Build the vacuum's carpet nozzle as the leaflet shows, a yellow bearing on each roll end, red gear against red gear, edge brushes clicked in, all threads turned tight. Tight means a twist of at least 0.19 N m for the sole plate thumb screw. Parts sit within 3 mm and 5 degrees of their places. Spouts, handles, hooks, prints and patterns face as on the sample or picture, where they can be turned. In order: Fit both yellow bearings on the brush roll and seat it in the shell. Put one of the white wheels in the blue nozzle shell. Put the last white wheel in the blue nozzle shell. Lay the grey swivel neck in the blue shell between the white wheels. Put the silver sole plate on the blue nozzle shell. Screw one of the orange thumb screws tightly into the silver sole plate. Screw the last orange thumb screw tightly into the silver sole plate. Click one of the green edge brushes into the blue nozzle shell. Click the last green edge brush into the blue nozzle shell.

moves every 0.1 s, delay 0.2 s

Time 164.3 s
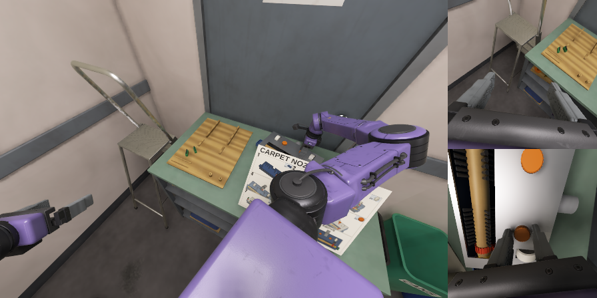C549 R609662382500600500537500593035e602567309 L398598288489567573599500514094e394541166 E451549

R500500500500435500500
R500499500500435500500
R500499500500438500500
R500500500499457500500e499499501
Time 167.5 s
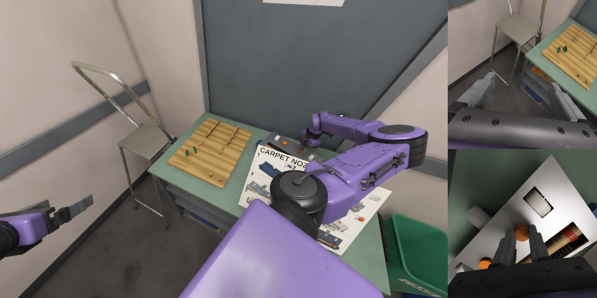C549 R609662382500600499509499400026e602568309 L398598288489567573599500514094e394541167 E451549

R500500500500565500500e500500500
R500500500500565499500
R500500500500565499500
R500500500500565499500
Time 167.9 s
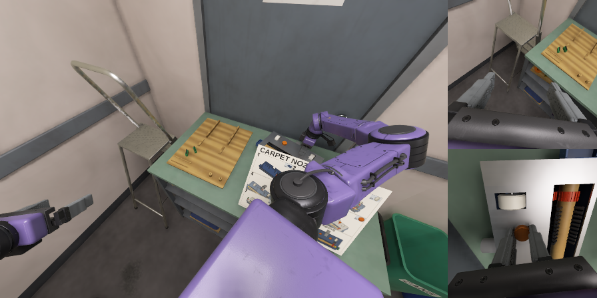C549 R609662382500600500434500425026e602568308 L398598288489567573599500514094e394541166 E451549

R500500500500562499500e500500500
R500500500500543499500
hold
hold
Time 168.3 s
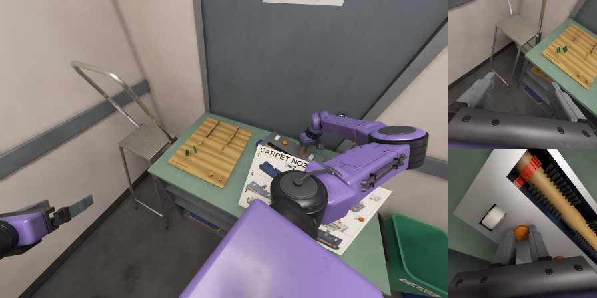C549 R609662382500600500400500493026e602568308 L398598288489567573599500514094e394541166 E451549

hold
R500500500500500500500
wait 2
R500500500500478500510
R500500500500455500509
R500500500500438500500e499497500
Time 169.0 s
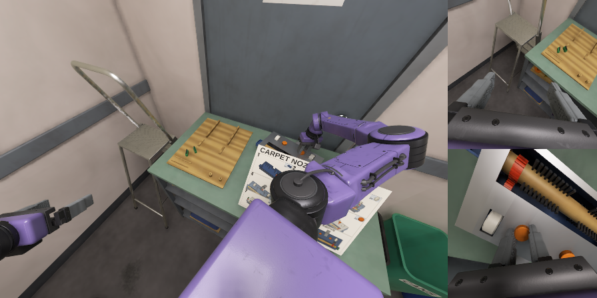C549 R609662382500600500400500503026e603568309 L398598288489567573599500514094e394541167 E451549

R500499499500435500500
R500499500500435500500
R500499500500435500500
R500500500500435500500e500500500
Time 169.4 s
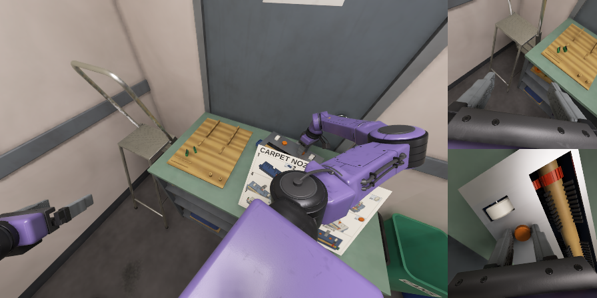C549 R609662382500600499418500443035e602568309 L398598288489567573599500514094e394541166 E451549

R500500500500435500500
R500500500500435501500
R500500500500435501500e499498502
R500500499500435500500
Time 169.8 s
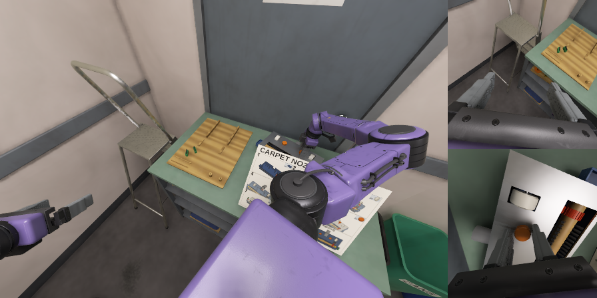C549 R609662382500600500484500401035e602568309 L398598288489567573599500514094e394541166 E451549

R500500500500435500500
R500500500500435500500
R500500500500435501500
R500500500500435501500e499497500
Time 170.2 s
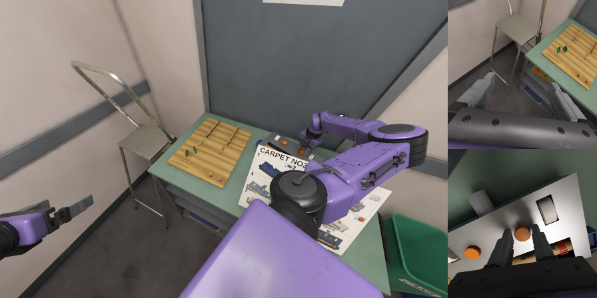C549 R609662382500600500561499420035e602567309 L398598288489567573599500514094e394541166 E451549

R500500500500435501500
R500500500500435500500
R500500500500435500500
R500500499500435500500
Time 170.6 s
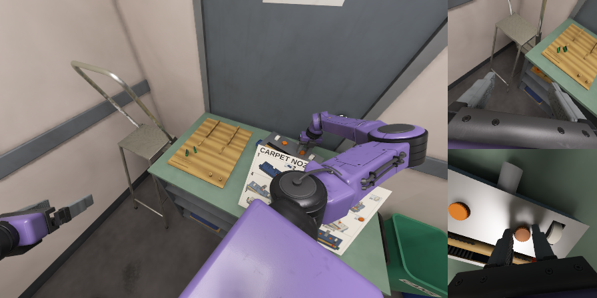C549 R609662382500600499599500489035e602567309 L398598288489567573599500514094e394541166 E451549

R500499499500435501500e500499500
R500499500500435501500
R500499500500435501500
R500500500500435500500
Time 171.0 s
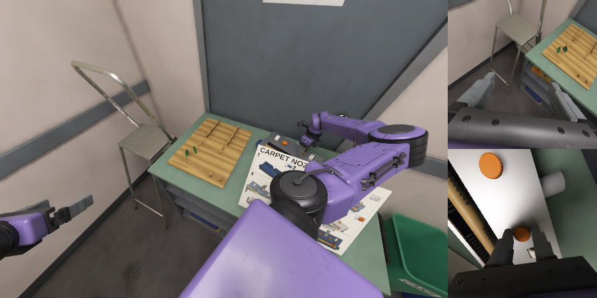C549 R609662382500600499577500564035e602567309 L398598288489567573599500514094e394541166 E451549

R500500500500435500500e499497501
R500500500500435500500
R500500500500435501500
R500500500500435501500
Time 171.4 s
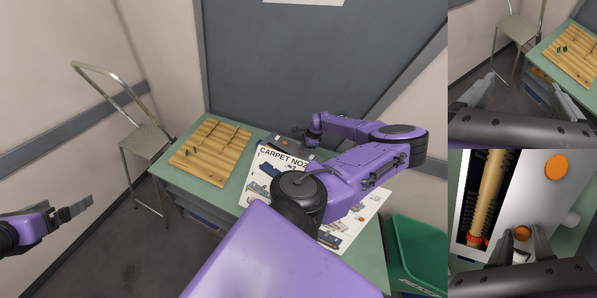C549 R609662382500600500507500600035e602567309 L398598288489567573599500514094e394541166 E451549

R500500500500439500500
R500500500500457500500
hold
hold
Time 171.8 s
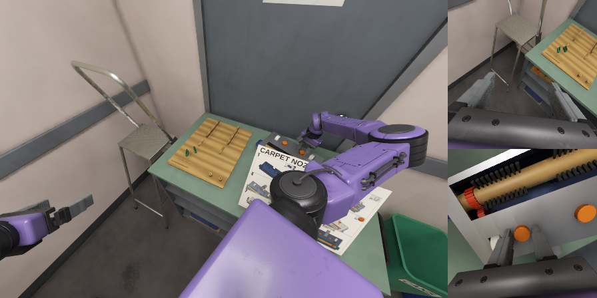C549 R609662382500600500433500575035e602567309 L398598288489567573599500514094e394541166 E451549

hold
R500500500500500500500
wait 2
R500500500500523500465e499497500
R500500500500545500500
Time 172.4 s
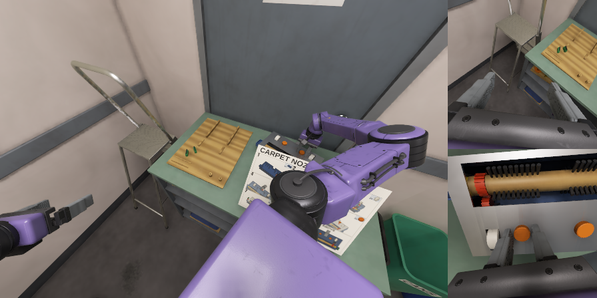C549 R609662382500600500421500561035e602568309 L398598288489567573599500514094e394541166 E451549

R500500500500562500500
R499500500500564500500
R499500500500565499500e500499499
R499500500500565499500
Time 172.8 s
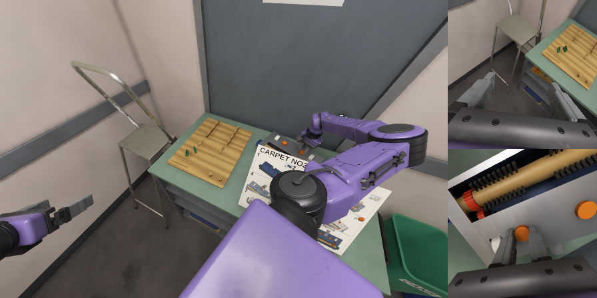C549 R609662382500600500453500588025e602567309 L398598288489567573599500514094e394541167 E451549

R499500500500565499500
R500500501500565500500e499499502
R500500501500565500500
R500500501500565500500
